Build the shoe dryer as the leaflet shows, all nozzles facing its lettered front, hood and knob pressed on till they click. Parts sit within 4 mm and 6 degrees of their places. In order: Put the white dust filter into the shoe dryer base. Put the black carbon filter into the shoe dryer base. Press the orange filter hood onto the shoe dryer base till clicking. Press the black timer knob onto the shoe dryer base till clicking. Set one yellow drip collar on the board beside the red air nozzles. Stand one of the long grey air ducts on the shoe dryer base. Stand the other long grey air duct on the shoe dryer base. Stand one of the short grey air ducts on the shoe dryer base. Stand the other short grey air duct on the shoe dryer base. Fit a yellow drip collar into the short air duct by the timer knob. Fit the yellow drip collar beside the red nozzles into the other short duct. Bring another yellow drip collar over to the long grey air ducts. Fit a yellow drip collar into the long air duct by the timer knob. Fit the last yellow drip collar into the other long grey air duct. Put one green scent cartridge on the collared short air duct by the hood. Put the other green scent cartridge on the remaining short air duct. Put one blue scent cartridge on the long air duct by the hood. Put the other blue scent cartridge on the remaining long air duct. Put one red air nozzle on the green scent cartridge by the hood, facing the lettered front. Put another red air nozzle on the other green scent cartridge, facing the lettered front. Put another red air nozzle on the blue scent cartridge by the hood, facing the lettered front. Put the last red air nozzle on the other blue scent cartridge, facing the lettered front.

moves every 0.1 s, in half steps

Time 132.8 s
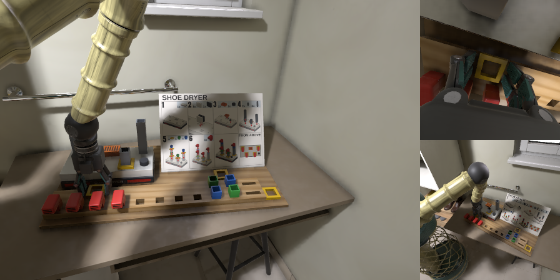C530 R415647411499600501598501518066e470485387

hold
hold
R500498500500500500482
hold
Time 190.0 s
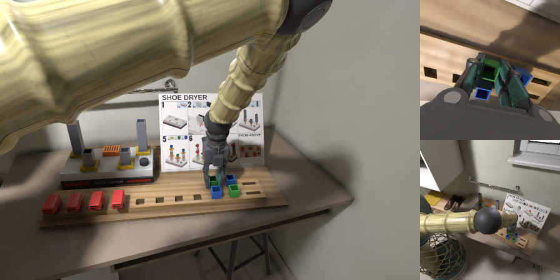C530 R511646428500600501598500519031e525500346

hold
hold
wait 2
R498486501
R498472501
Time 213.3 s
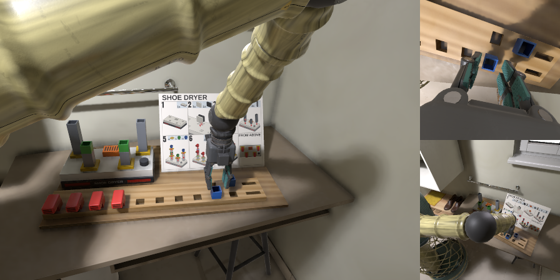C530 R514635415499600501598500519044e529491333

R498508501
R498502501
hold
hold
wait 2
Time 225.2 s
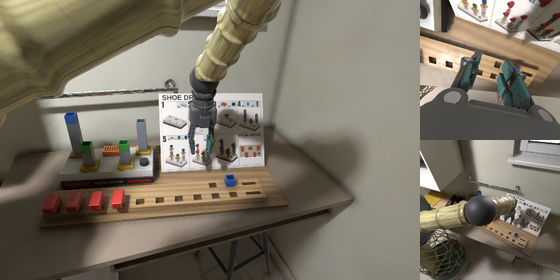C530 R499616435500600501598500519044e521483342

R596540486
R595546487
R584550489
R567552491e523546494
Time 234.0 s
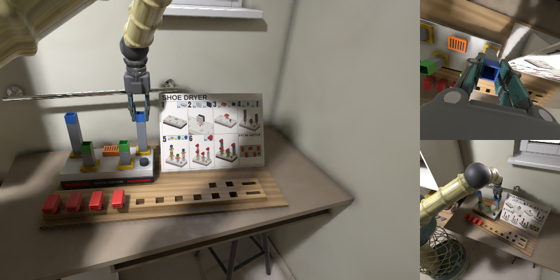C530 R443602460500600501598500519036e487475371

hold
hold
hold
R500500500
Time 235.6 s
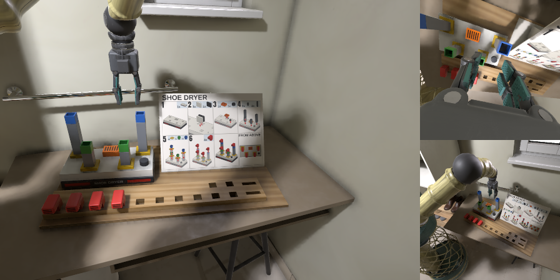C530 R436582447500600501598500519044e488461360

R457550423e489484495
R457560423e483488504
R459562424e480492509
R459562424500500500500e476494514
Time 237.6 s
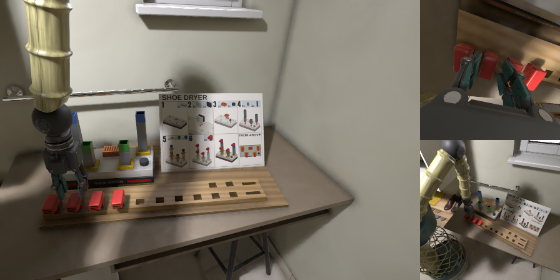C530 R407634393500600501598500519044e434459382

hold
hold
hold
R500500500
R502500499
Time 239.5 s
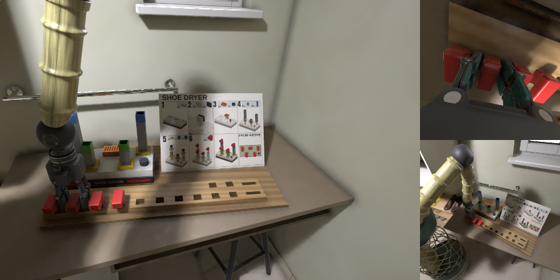C530 R407644393500600501598500519044e441470388

hold
R500500500
hold
hold
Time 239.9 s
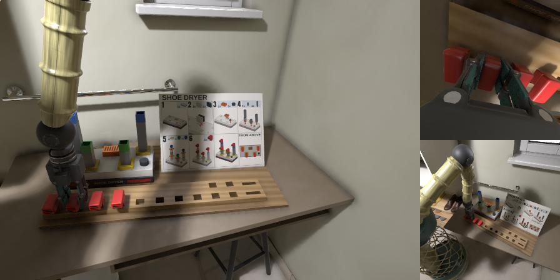C530 R407644393499600501598500519031e441470388

R500500500500500500492
R500500500
hold
hold
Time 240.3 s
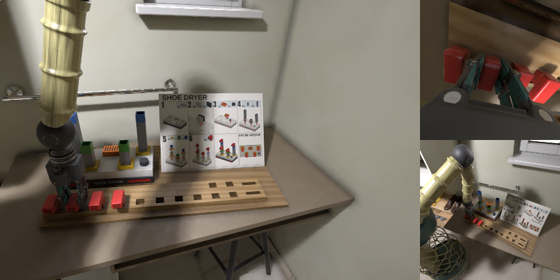C530 R407644393499600501598500519031e441470388

R500486500
R500472500
R499458498e479456476
R498448501e485448467
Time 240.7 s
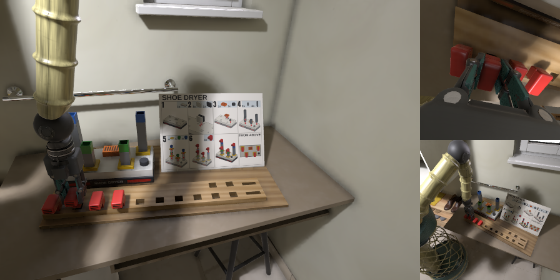C530 R407638393500600501598500519031e439464385

R497430509e526444456
R497416521e580450446
R499412537e612468444
R495414554e612486451
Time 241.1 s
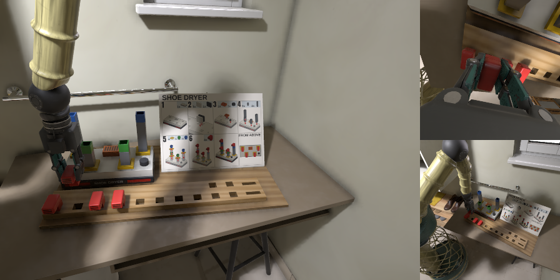C530 R407619399500600501598500519031e451454374

R493422572e590500466
R491434583e564508481
R490444589500498500500e545516491
R491448590e529516500
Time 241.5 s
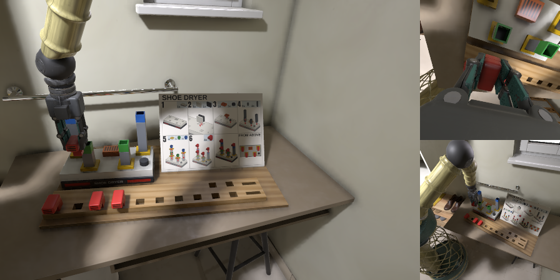C530 R405604417500600500598500520031e466455369

R493462579e516518509
R493480565e505518514
R495502542e496518515
R498516523e494516516
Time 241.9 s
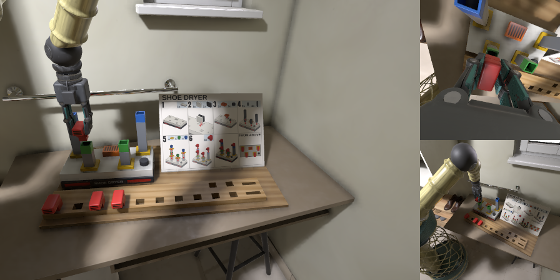C530 R404601429500600500598500520031e468459371

R500516507e495510511
R499510503
hold
hold
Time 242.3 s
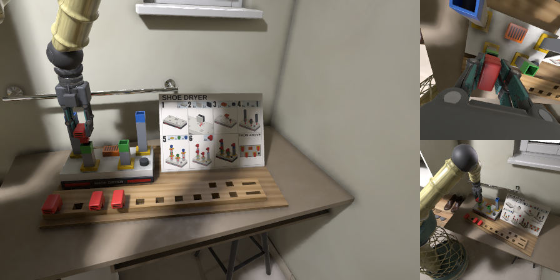C530 R404603430500600501598500520031e468461373

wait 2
R500502500
R500504500500502500500
R500506500
R500508500
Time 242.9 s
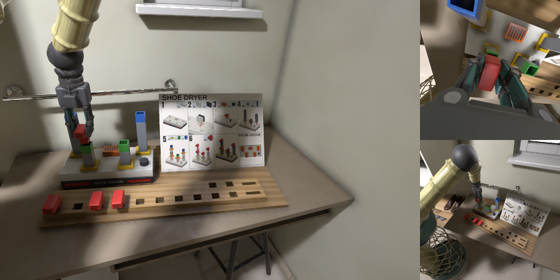C530 R404604430500600501598500519031e467461373

R500510500
R498510501
R498510501
R500510500
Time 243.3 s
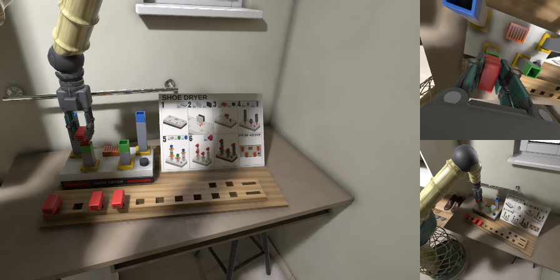C530 R404607430500600501598500519031e466462374

R500510500
R499510498
R499508498
R500508500500500500510
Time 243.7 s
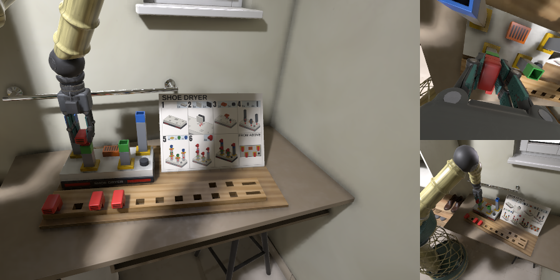C530 R404609430500600501598500519031e466463376

R500506500500500500509
hold
hold
hold
hold
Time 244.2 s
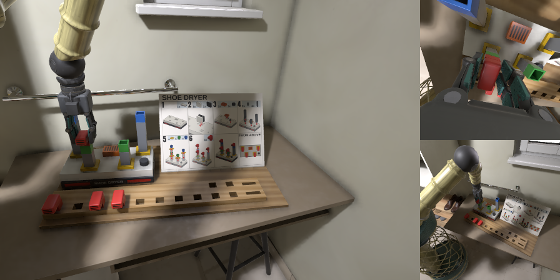C530 R404610430500600501598500519040e465463376

R500484500
R500468500e513488484
R499452498e520480477
R501440494500500500504e520474469
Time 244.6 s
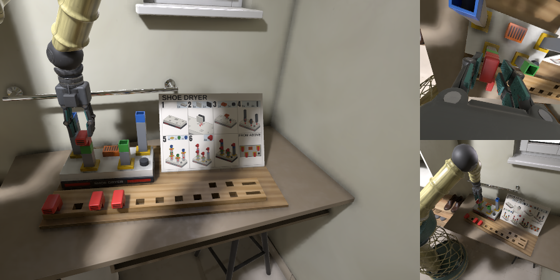C530 R404602430500600501598500519041e468461373

R507426486e523462456
R513418472e531454443
R526428449e539452433
R538446428e545458427
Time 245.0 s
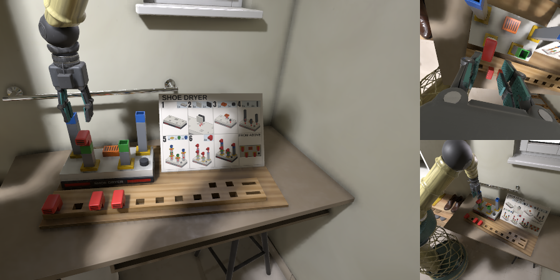C530 R407587424500600501598500519044e474451361

R545474417e544466429
R547496413e541474439
R545524417e531486457
R541546422e519496478
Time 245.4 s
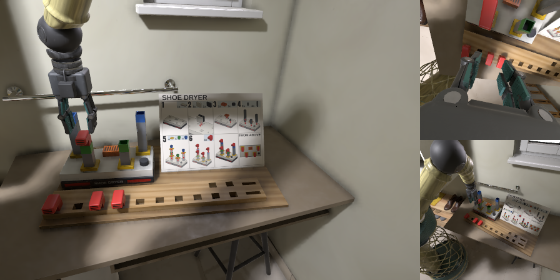C530 R418587403499600502598500519045e483445347

R530570441e499508510
R520588462e480520542
R510598483e464532565
R503602493e453538577
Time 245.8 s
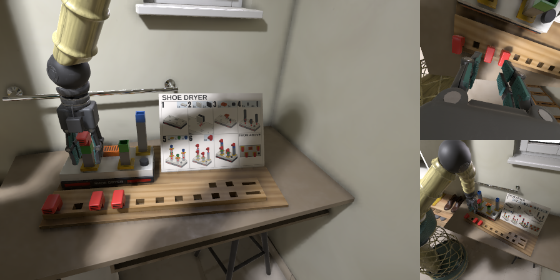C530 R422607396500600501598500519044e480449354

R501600497e445544580
R500596500e443546577
R500584500e448544566
R500568500e456538553
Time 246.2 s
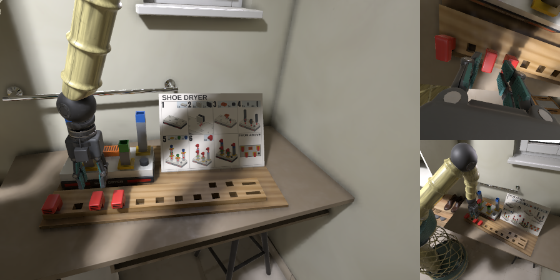C530 R423627396500600500598500519044e469459371

R500548500e468530538
R500532500e481522525
R500518500e488512515
R500508500e494506506
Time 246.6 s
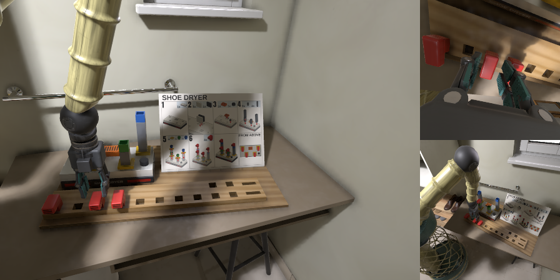C530 R422634396499600501598500519045e464464377

R500502500e498502501
Re498500501
hold
hold
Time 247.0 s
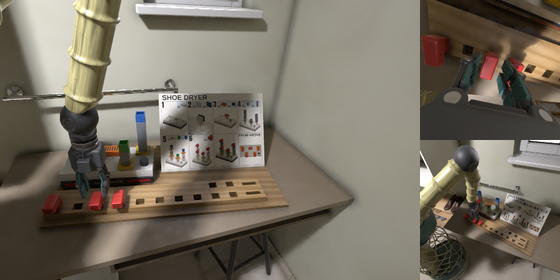C530 R423634396500600501598500519045e464464378

R498512501
R498526501
R500534500e493528522
R499536498e497532521
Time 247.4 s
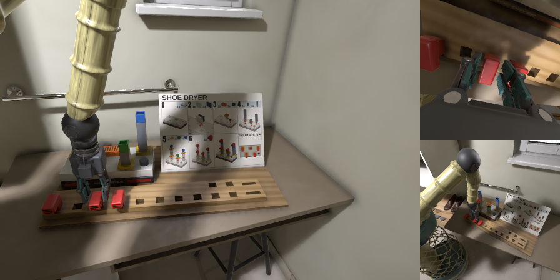C530 R422640396500600501598500519044e462468381

R500528500
R500520500
R500508500
hold
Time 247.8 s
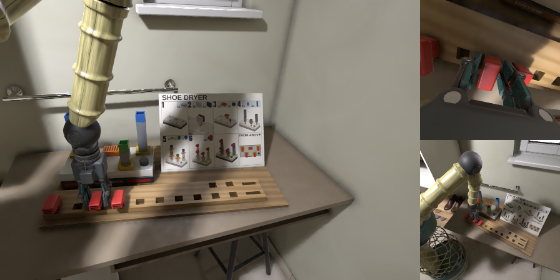C530 R422643396500600501598500519045e462472383

R500500500
R500500500502500499482
hold
R499500498500500500500
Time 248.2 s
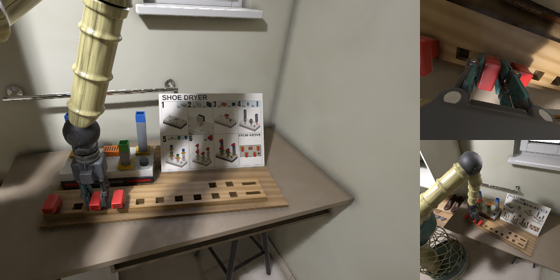C530 R422643396500600501598500519031e462473383

hold
hold
R498500501500500500492
hold
R500500500
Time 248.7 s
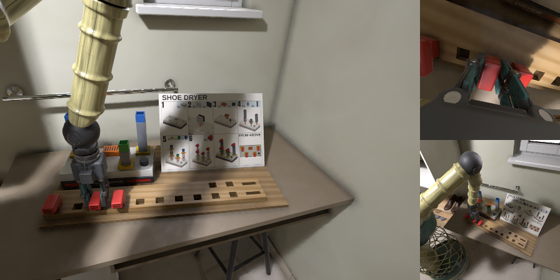C530 R422643396500600501598500519031e462473384

hold
R500498500
R500486500
R500470500
R499456498
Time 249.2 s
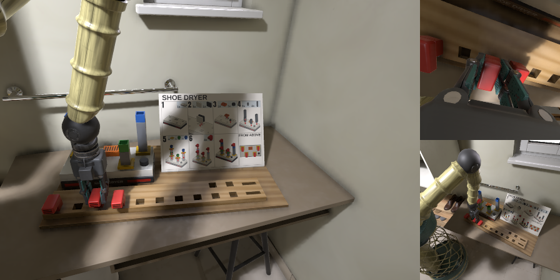C530 R422639396500600501598500519031e462469382

R498444501
R501426509e533448449
R505410518e563450433
R510404537e579462427
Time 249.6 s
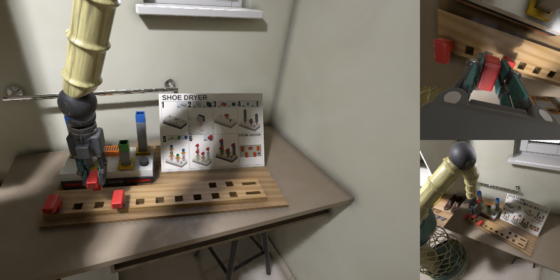C530 R423622399500600502598500519031e468458371

R515410555e579480435
R519424574e571498452
R520438588e556512472
R524448597e543520488
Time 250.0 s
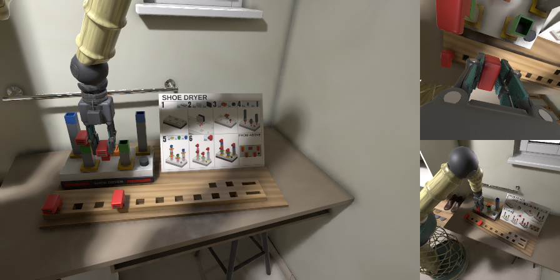C530 R427607413500600501598500519031e483456360

R525456599e528522498
R524468590e517524508
R519482574502498499500e509524513
R513502552
